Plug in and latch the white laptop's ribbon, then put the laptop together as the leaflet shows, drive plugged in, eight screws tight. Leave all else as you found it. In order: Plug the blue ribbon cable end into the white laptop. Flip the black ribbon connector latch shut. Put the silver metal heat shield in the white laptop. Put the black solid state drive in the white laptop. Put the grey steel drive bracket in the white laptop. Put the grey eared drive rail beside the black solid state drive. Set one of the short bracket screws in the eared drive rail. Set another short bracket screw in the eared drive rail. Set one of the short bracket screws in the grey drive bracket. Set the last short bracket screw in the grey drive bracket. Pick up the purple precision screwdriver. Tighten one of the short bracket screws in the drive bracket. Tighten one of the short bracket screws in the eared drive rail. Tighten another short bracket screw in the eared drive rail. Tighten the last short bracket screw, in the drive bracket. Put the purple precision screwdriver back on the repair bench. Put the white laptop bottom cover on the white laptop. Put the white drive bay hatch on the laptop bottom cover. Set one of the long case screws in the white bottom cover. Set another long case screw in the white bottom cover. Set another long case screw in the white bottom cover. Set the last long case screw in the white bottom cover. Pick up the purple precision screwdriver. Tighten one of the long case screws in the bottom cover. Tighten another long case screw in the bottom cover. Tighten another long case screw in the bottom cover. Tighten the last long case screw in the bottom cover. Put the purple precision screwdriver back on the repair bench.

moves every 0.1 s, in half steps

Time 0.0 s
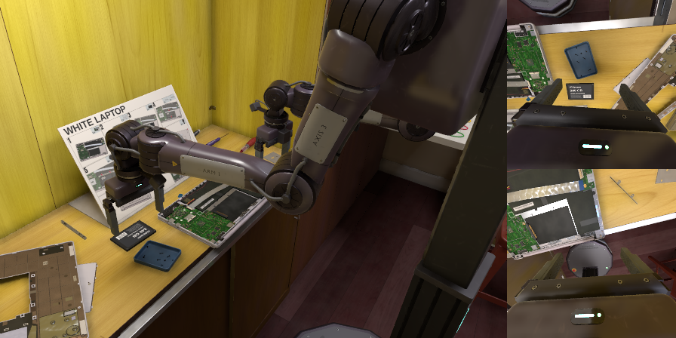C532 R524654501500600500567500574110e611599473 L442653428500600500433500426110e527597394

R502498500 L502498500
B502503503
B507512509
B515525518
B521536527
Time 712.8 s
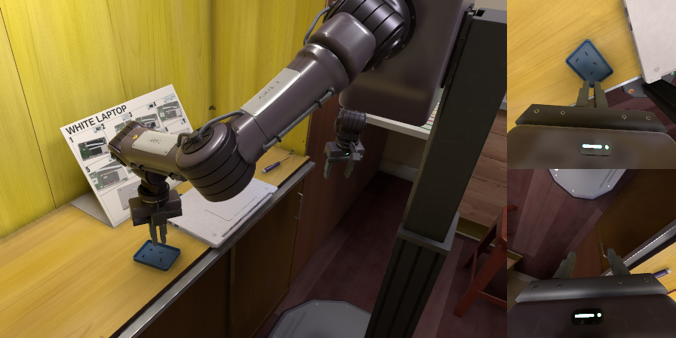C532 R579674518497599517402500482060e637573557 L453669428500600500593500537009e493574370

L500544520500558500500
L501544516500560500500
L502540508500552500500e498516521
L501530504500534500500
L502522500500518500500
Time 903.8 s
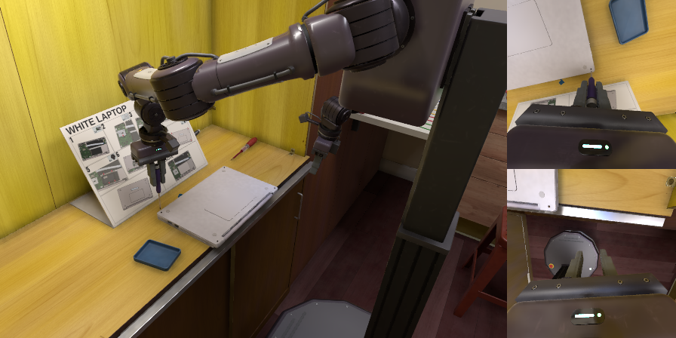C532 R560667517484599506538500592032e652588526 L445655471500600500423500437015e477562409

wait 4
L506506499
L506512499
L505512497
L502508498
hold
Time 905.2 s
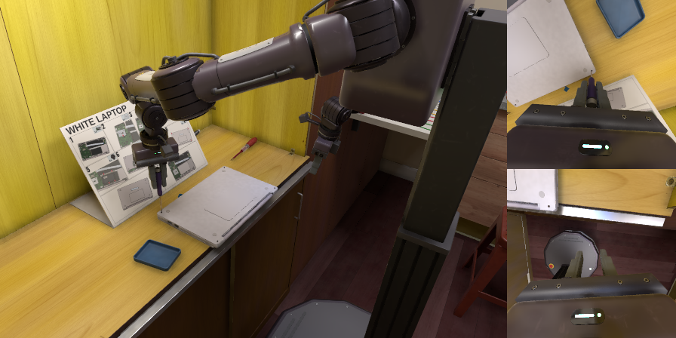C532 R560667517484599506538500592032e652588525 L445657471500600500407500463015e476562409

L502504498500602502500e491478508
L502504498500602502500
L502504498500604500500
L502504498500602500500
L502504498500602500500
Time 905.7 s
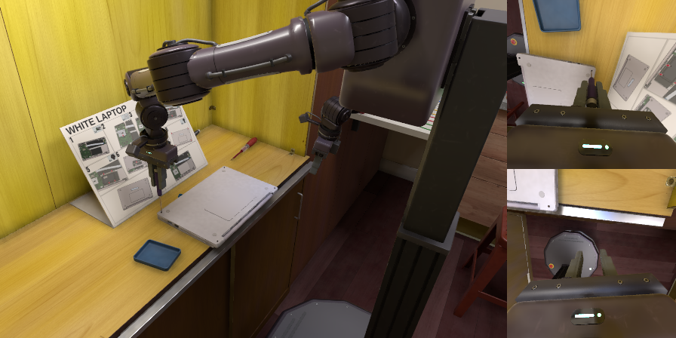C532 R560667517484599506538500592032e652588525 L445657470500600500416500554015e475556411

L502504498500604500500
L502504498500602500500
L502504498502602500500
L502504498502604500500e495476513
L502504500500604500500
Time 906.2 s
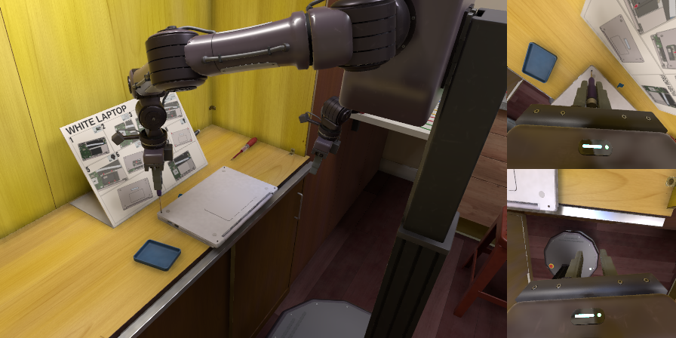C532 R560667517484598506538500592032e652588525 L445657470501600500497500600015e473550413

L502504500500602502500
L504504499500602502500
L502504498500602500500
L502504498500602500500
L502504498500604500500
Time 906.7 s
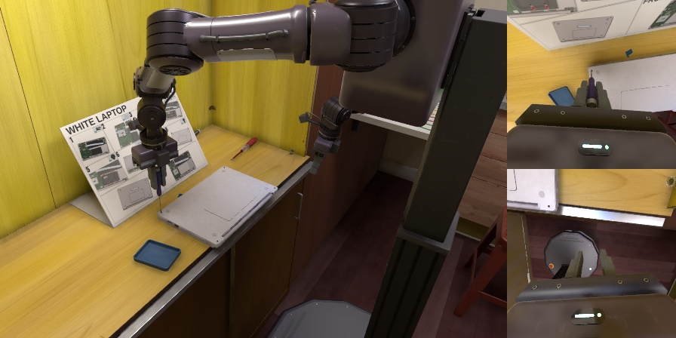C532 R560667517484599506538500592032e652588525 L445657471500600500579500561015e473544416

L502504500500604500500
L502504498500602500500e502496508
L502504498500602500500e501506504
L502504498500604500500e501502506
L502504498500604500500e501506504
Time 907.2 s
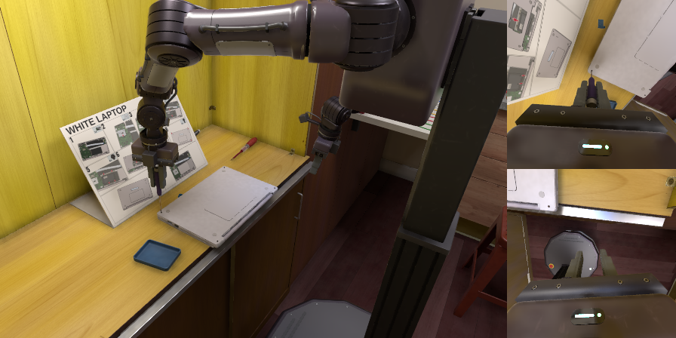C532 R560667517484599506538500592032e652588526 L445657471500600500595500470015e473541418

L502502498500596500500
L502498498500560500500
L502494498500516500500
L502494498500462500500
L502496498500420500500
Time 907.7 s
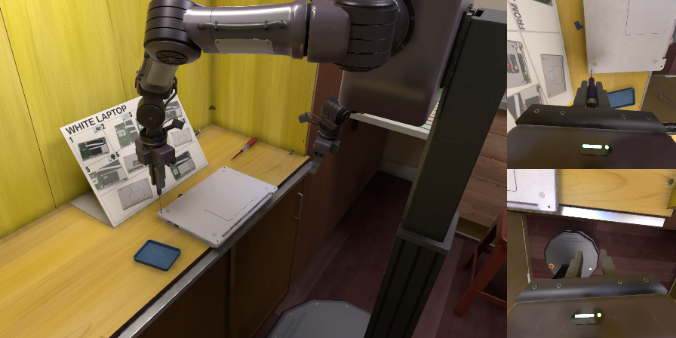C532 R560667517484599506538500592032e652588525 L445656471500600500580500440015e472541418

L503498497500402500500
L502498498500398500500
L502498498500398500500
L502500500500400500500
L502500498500400502500
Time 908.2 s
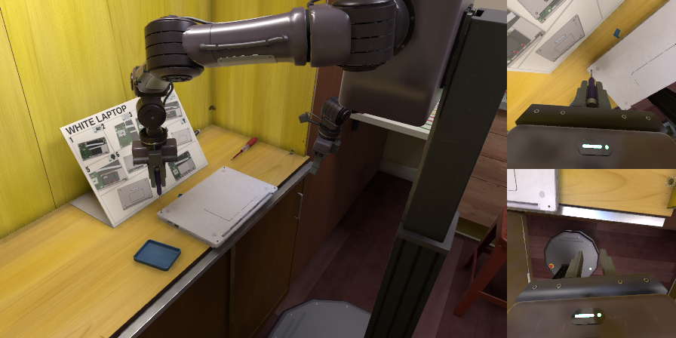C532 R560667517484599506538500592032e652588526 L445656471501600500598499521015e473548414

L502498498500400502500
L503498497500400500500
L502500498500398500500
L502500500500398500500
L502498500500400500500
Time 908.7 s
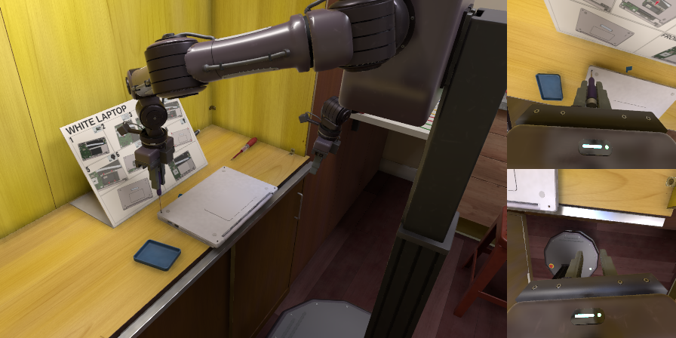C532 R560667517484599506538500592032e652588526 L445656470500600500530500596015e474554411

L502498500500400500500e503510503
L504498499500398500500
L502498500500400500500
L503500497500400500500
L504500499500398500500
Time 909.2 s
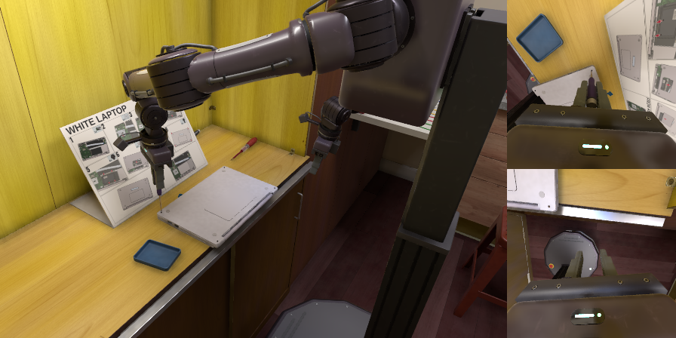C532 R560667517484599506538500592032e652588526 L445656470500600500439500579015e475559409

L502500500500398500500
L502498500500400500500
L502498500500400500500
L502498500500400500500
L502498500500400500500e505512505
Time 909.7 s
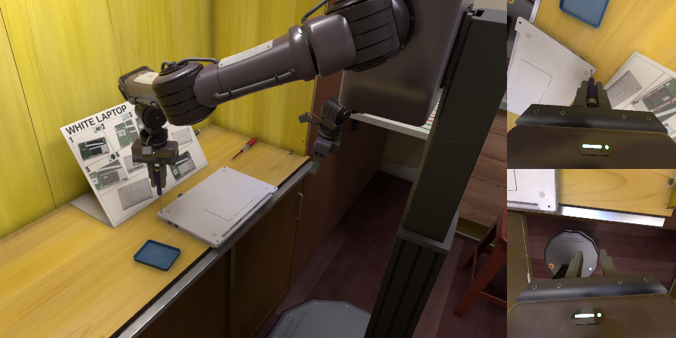C532 R560667517484599506538500592032e652588526 L445656471500600500400500496015e478564408

L502500500500398500500
L502500500500406500500
L503504497500442500500
L502504498500480500500
hold
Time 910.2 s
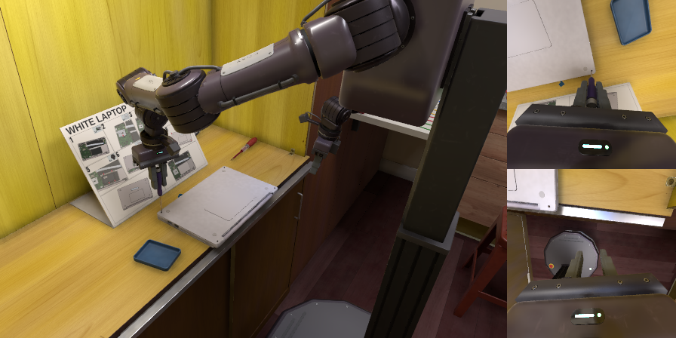C532 R560667517484599506538500592032e652588526 L445657471500600500422500437015e479567408

L502504498500500500500
hold
hold
L502504498500544500500
L502504498500586500500
L502504498500602500500
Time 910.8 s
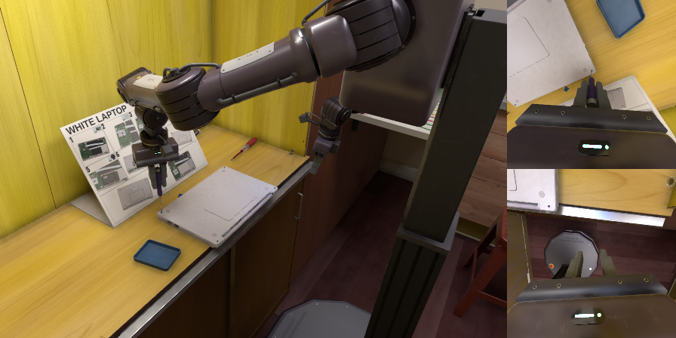C532 R560667517484599506538500592032e652588525 L445657471500600500407500463015e478566409

L502504498500604500500
L502504498500604500500
L502504498502604500500e491478504
L502504498502604500500
L502504498500604502500
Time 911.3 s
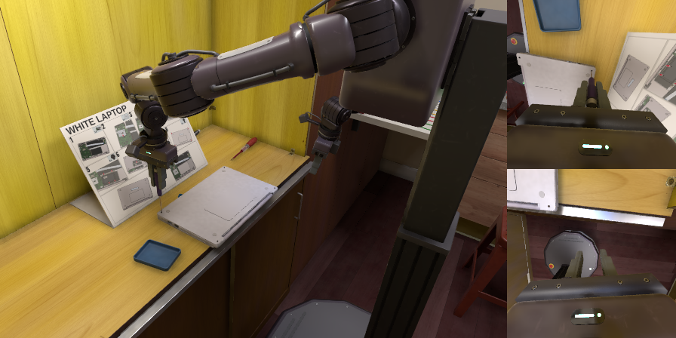C532 R560667517484599506538500592032e652588525 L445657470501600500416501554015e476560410

L502504498500604502500
L502504498500604500500
L502504498500604500500
L502504498500604500500
L502504498502604500500
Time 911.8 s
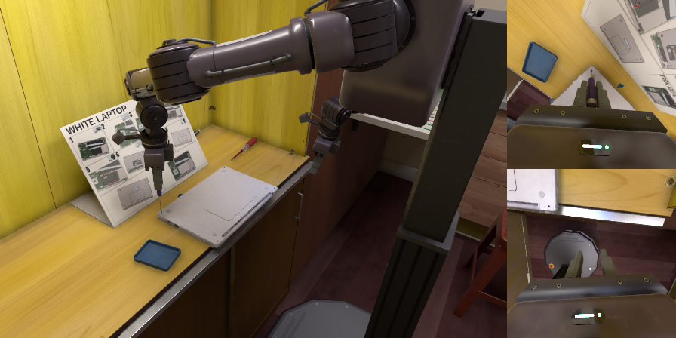C532 R560667517484599506538500592032e652588525 L445657470500600499496501600015e474555411

L502504498502604500500e494476511
L502504500500604500500
L502504500500604500500
L502504500500606500500
L502504498502606500500
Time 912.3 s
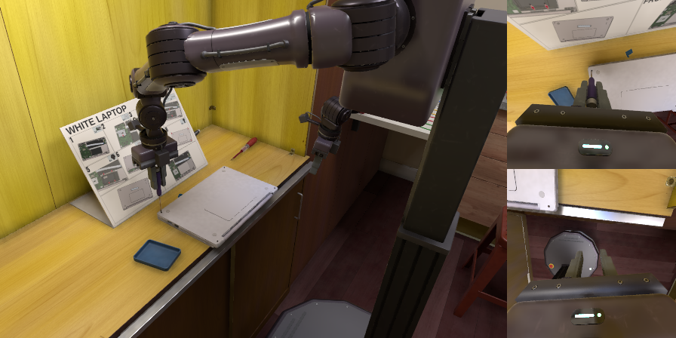C532 R560667517484599506538500592032e652588525 L445657471500600499579500561015e473549414

L502504498502604500500
L502504500500604500500
L504504499500604500500
L504504499500604500500
L503504497502604500500
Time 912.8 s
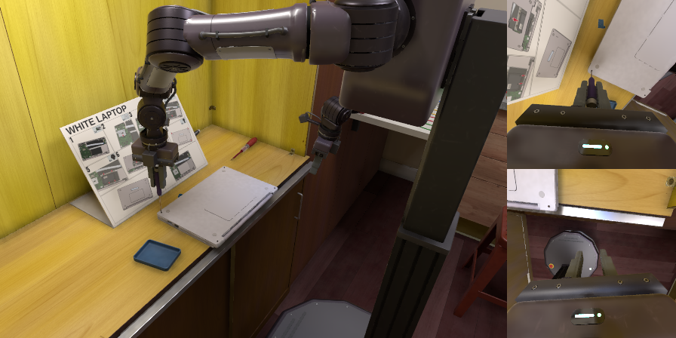C532 R560667517484599506538500592032e652588525 L445657471500600499595500470015e473543417

L502502498502598500500e500490508
L502498498500562500500
L502494498500516500500
L502494498500462500500
L502496498500420500500
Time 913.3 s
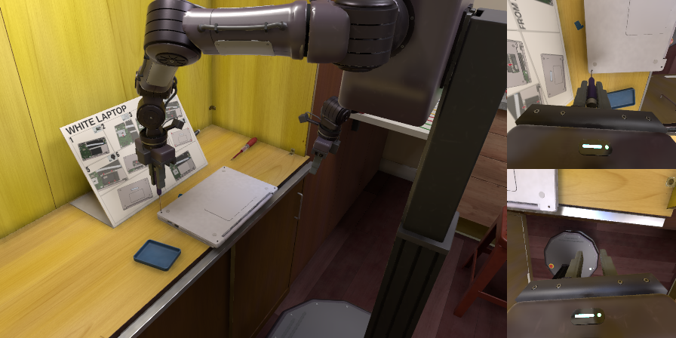C532 R560667517484599506538500592032e652588525 L445656471500600500581500441015e472541417

L503498497500404500500
L502498498500400500500
L502498498500400500500
L502500498500400500500
L502500498500398500500
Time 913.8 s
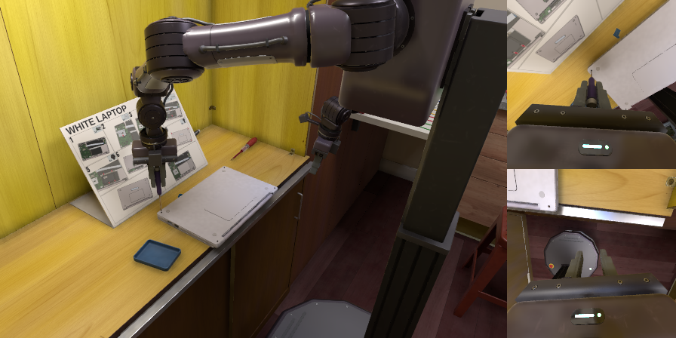C532 R560667517484599506538500592032e652588526 L445656471500600500595500530015e473548413

L502498498500398500500
L502498498500400502500
L503500497500400500500
L504500499500400500500
L502498500500400500500e504516501
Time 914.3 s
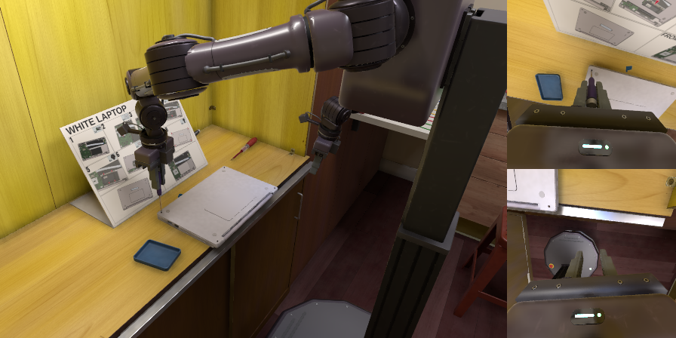C532 R560667517484599506538500592032e652588526 L445657470500600500530500595015e474555410

L502498500500398500500
L502498500500398500500e504514501
L504500499500400500500
L503500497500400500500
L502500498500398500500
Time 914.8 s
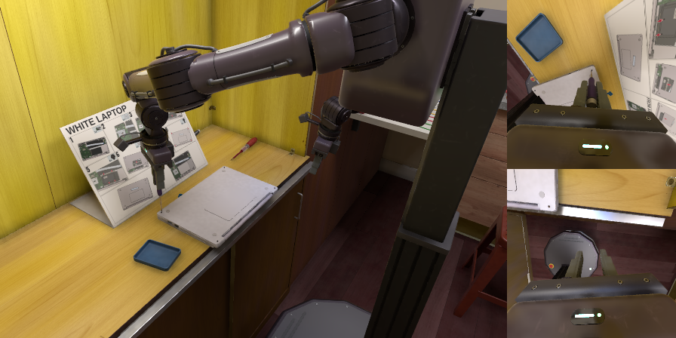C532 R560667517484599506538500592032e652588526 L445657470500600500439500579015e476559409

L502498500500398500500
L502498500500400500500
L502498500500400500500
L504500499500398500500e504512507
L502500500500398500500
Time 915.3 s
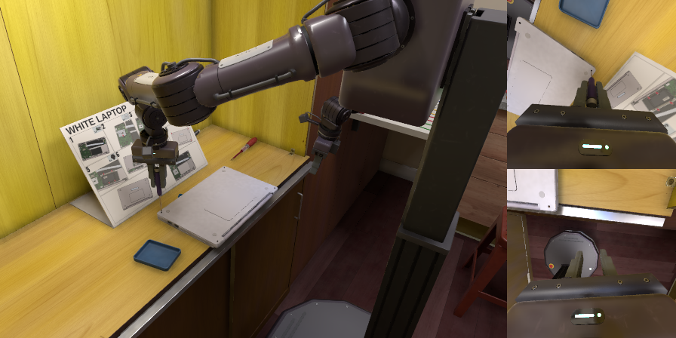C532 R560667517484599506538500592032e652588526 L445657470500600500400500506015e477564408

L502498500500400500500
L502498500500406500500
L502502500500440500500
L502504500
L502504498
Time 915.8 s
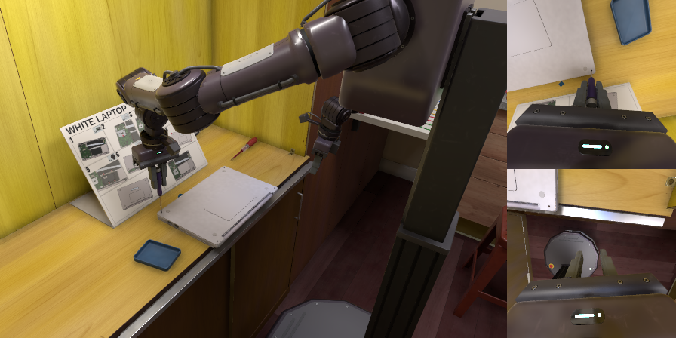C532 R560667517484599506538500592032e652588526 L445657471500600500423500436015e479567409

hold
hold
L502504498500542500500
L502504498500586500500
L502504498500602500500
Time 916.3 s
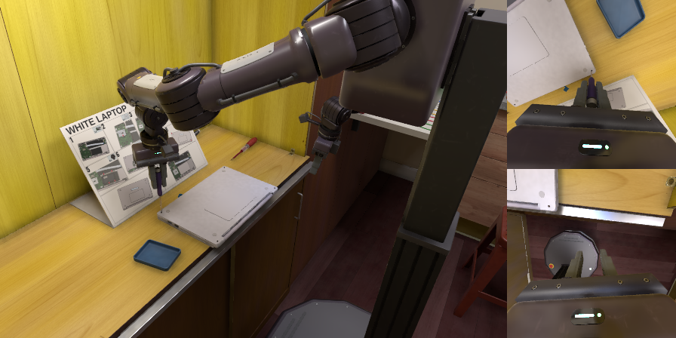C532 R560667517484599506538500592032e652588525 L445657471500600500411500454015e478566409

L502504498500604500500
L502504498500604500500
L502504498500604500500
L502504498502604500500e493478504
L502504498502604500500
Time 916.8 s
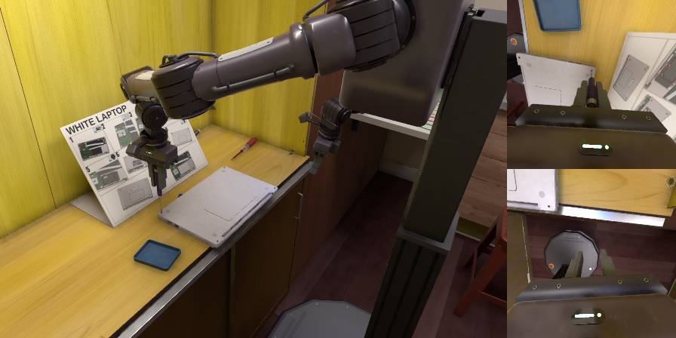C532 R560667517484599506538500592032e652588525 L445657471500600500416501554015e476561410

L502504498500604502500
L502504498500604502500
L502504498500604500500
L502504498500604500500
L502504498500604500500
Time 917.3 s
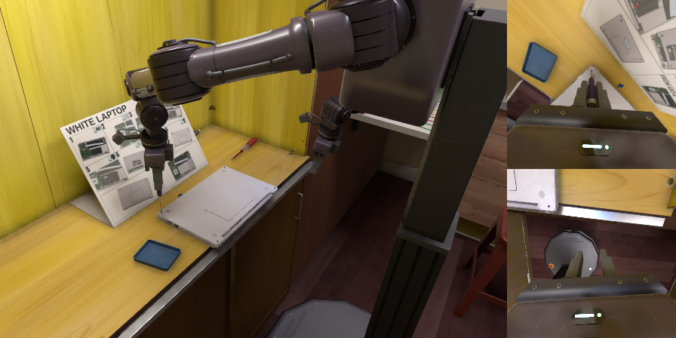C532 R560667517484599506538500592032e652588526 L445657470500600500496500600015e475556411

L502504498502604500500
L502504498502604500500e494476511
L502504498500604500500
L502504500500606500500
L502504500500604500500
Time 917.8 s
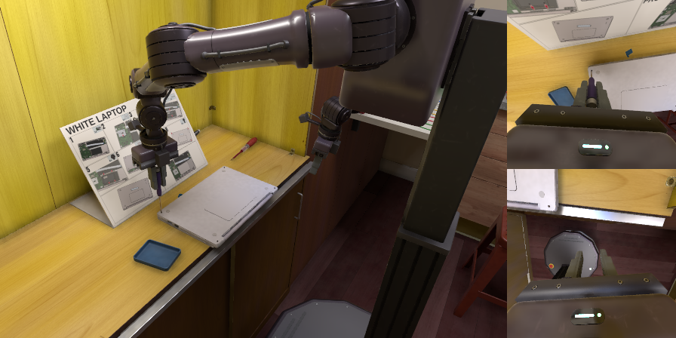C532 R560667517484598506538500592032e652588526 L445657470500600500573500568015e473549414

L502504500500604500500
L502504498502604500500
L502504498502604500500
L502504500500604500500
L502504500500604500500
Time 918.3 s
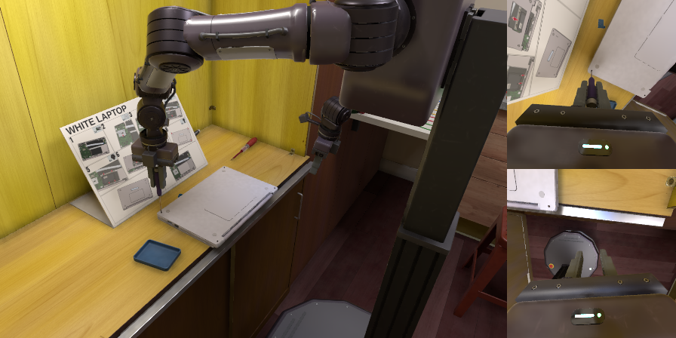C532 R560667516484598506538500592032e652588526 L445657471500600500595500470015e473543417

L502502498502598500500e498490511
L503498497502562500500
L503494497500516500500
L502494498500462500500
L502496498500422500500
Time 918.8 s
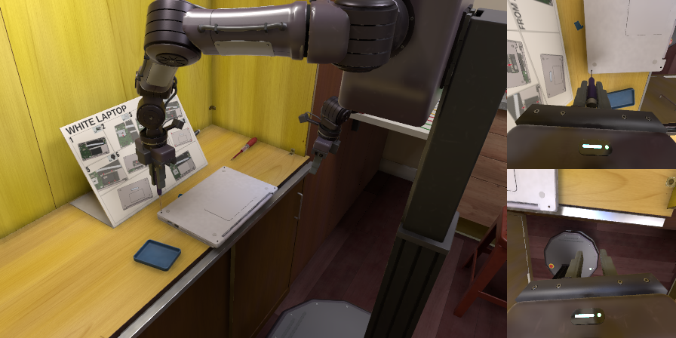C532 R560667517484599506538500592032e652588525 L445657471500600500576500435015e472542417

L502498498500404500500
L502498498500400502500
L502500498500398502500
L502500498500398500500
L502498498500398500500
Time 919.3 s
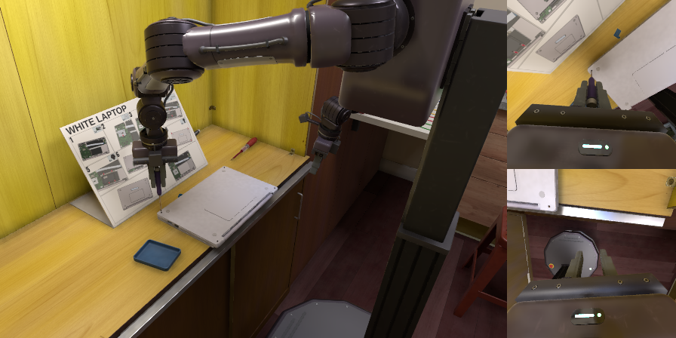C532 R560667517484599506538500592032e652588525 L445657471500600500595500531015e473548413

L502498498500400500500
L502498498500400500500
L503500497500400500500
L502500500500398500500
L502498500500398500500
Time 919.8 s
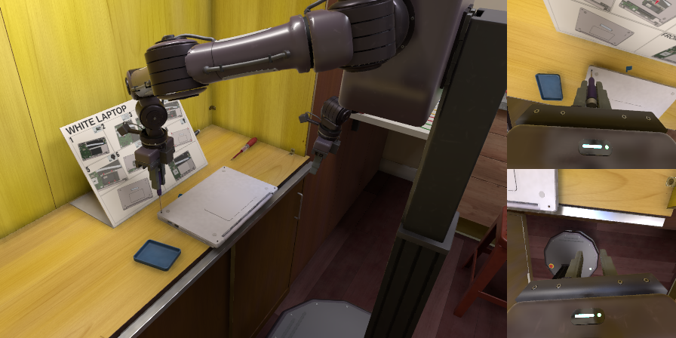C532 R560667517484599506538500592032e652588525 L445657470500600500530500596015e474555410

L504498499500400500500e503510503
L503500497500400500500
L502498500500400500500
L502500500500398500500
L502498500500400500500
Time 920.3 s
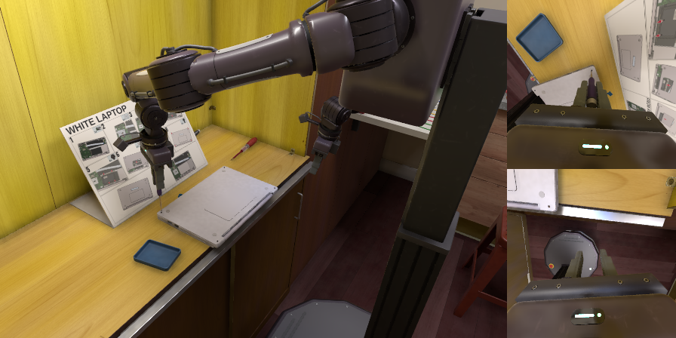C532 R560667517484599506538500592032e652588526 L445657470500600500447500585015e476559409

L503500497500400500500
L502500500500398500500
L502498500500398500500
L502498500500400500500e505512505
L502500500498400500500
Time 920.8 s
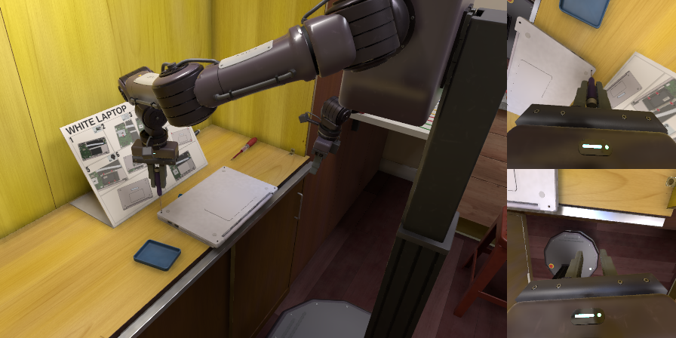C532 R560667517484599506538500592032e652588526 L445657470500600500400500496015e478564408

L502498500500398500500
L502498500500406500500
L502502498500442500500
L504506499500480500500
hold
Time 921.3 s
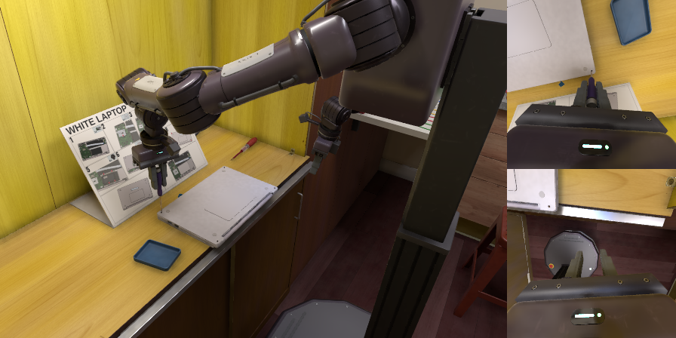C532 R560667517484599506538500592032e652587526 L445657471500600500423500437015e479567409

hold
hold
L502504498500544500500
L502504498500586500500
L502504498500602500500
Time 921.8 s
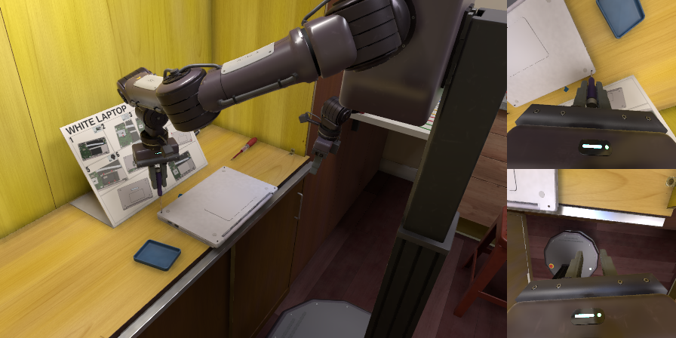C532 R560667517484599506538500592032e652588526 L446657471500600500411500454015e478566409

L502504498502602500500
L502504498502604500500
L502504498500604500500e491478506
L502504500500604500500
L502504500500604500500
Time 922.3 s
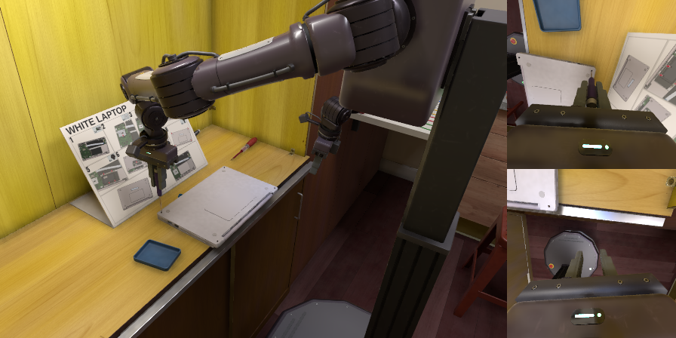C532 R560667517484598506538500592032e652588525 L445657470500600500411500546015e476561410

L502504498500604500500
L502504498502604500500
L502504498502604500500
L502504498502604500500
L502504500500604500500e496478511
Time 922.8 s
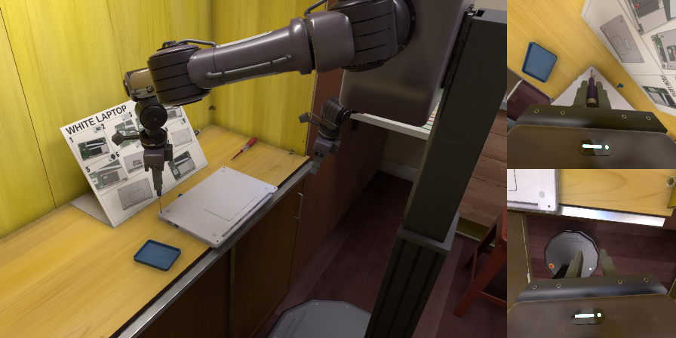C532 R560667517484598506538500592032e652588525 L445657470501600500496500600015e475556411

L502504500500604502500
L502504500500604500500
L502504498500604500500
L502504498502606500500
L502504498502606500500
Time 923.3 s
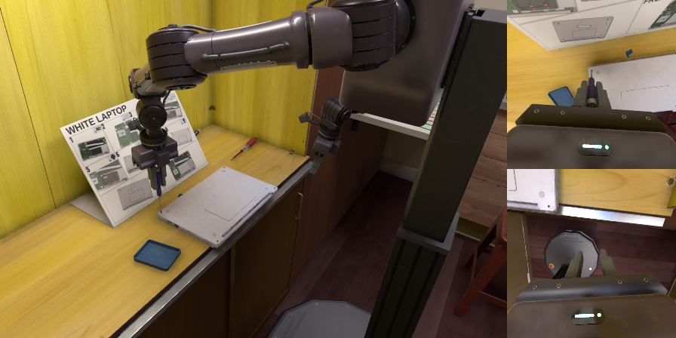C532 R560667517484599506538500592032e652588526 L445657471500600500573500568015e473550413

L502504500500604500500e499474516
L504504499500604500500
L504504499500604500500
L504504499500604500500
L502504498500604500500
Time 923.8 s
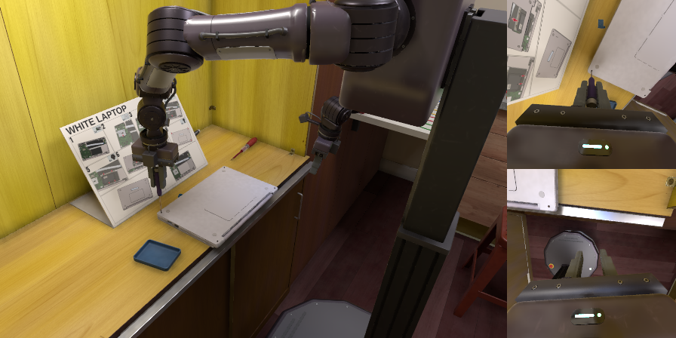C532 R560667517484599506538500592032e652588525 L445657471500600500595500470015e473543417

L502502498502596500500e499490513
L502498498500562500500
L502494498500518500500
L502494498500464500500
L502496498500420500500
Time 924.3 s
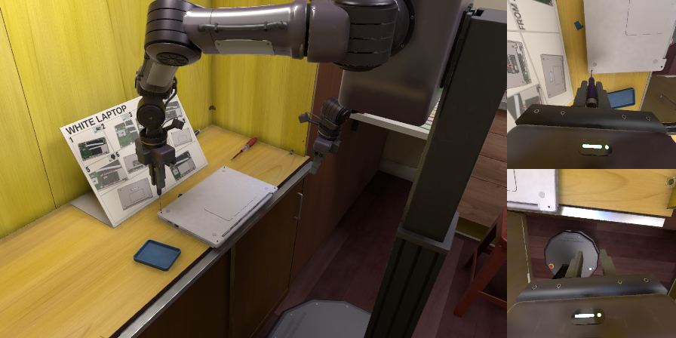C532 R560667517484599506538500592032e652588526 L445657471500600500580500440015e473541418

L503498497500402500500
L502498498500400502500
L501498496500398502500
L502500498500398500500
L502500498500400500500
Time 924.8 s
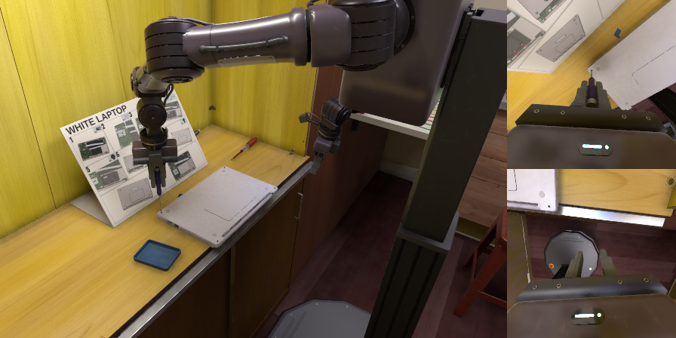C532 R560667517484599506538500592032e652587526 L445657470500600500595500531015e473548414

L502498498500400500500
L502498500500400500500
L504500499500400500500
L503500497500400500500
L502498498500398500500
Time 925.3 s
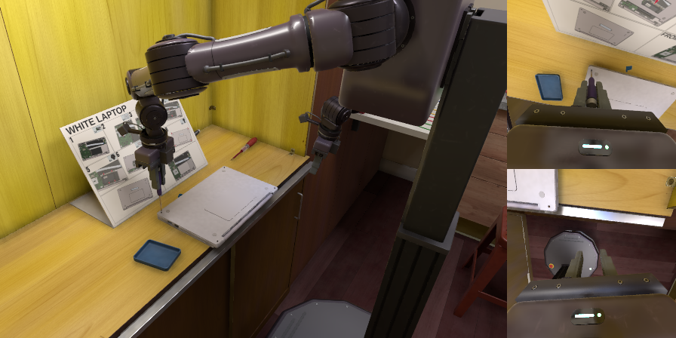C532 R560667517484599506538500592032e652587526 L445657470500600500539500592015e474555411

L502498500500398502500e502512502
L502500500500400502500
L502498500500400500500
L503500497500398498500
L502498500500398500500
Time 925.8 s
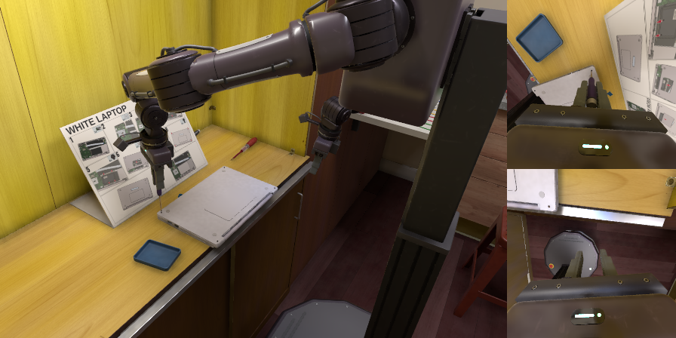C532 R560667517484599506538500592032e652588526 L445657470500600500439500579015e476559409

L504498499500400500500
L504498499500400500500
L502500500500398500500
L502500500500398500500
L502500500500400500500e505512505
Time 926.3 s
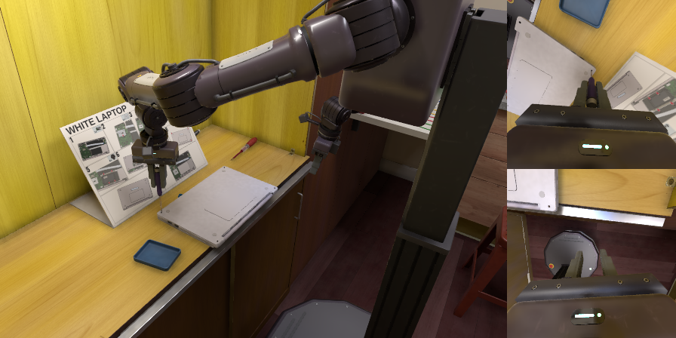C532 R560667517484599506538500592032e652588526 L446657470500600500400500496015e478565408

L502498500500400500500
L502498500500406500500
L502502498500442500500
L502506498500480500500
hold
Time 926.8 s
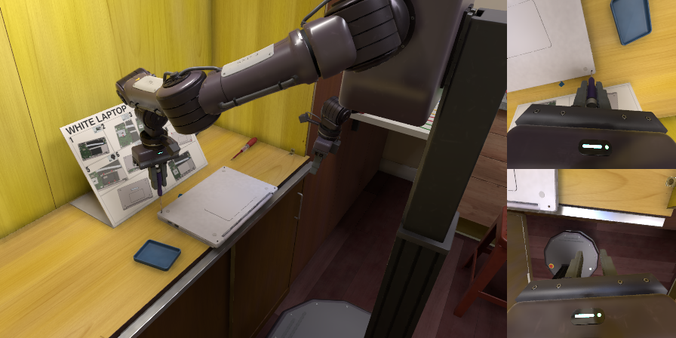C532 R560667517484599506538500592032e652588526 L445657471500600500423500437015e479567409

hold
hold
L502504498500542500500
L502504498500586500500
L502504498500602502500
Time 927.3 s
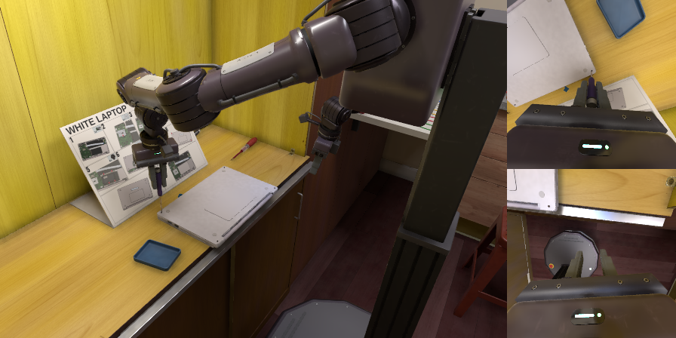C532 R560667517484599506538500592032e652588525 L445657471501600500407500463015e478566409

L502504498500604502500
L502504498500604500500
L500504498500604500500
L502504498500604500500e491478508
L502504498502604500500
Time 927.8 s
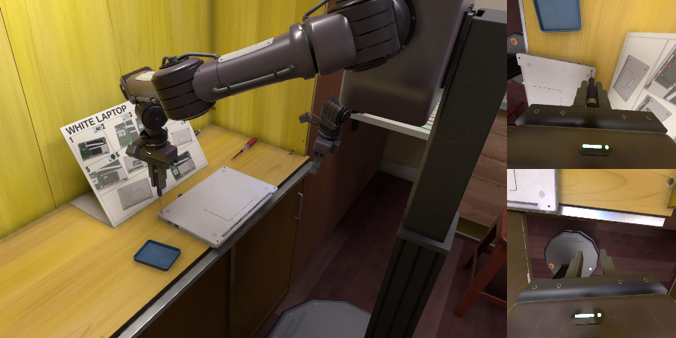C532 R560667517484599506538500592032e652588525 L445657470500600499416501554015e476561410

L502504498502604500500
L502504500500604500500
L502504500500604502500
L502504500502604500500
L502504498502604500500
